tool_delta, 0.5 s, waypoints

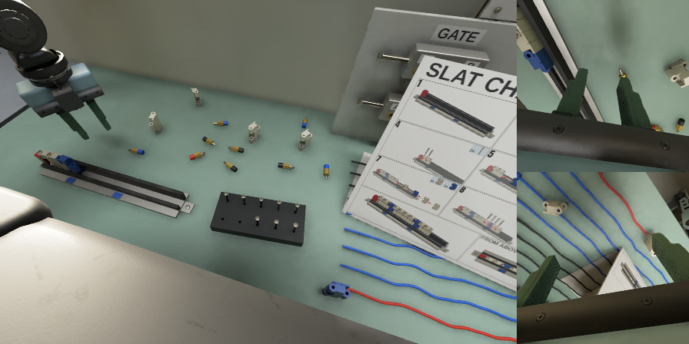R 613 280 -35, -1 100 1, -74 0 -67, 110. L -361 345 365, 0 100 -1, 77 0 63, 36. Base. Head 17 54. Camera 436, 0 81 58, 100 0 0

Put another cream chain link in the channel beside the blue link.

R500500500500500500500 L507604501500501582500 B500500500 E500499
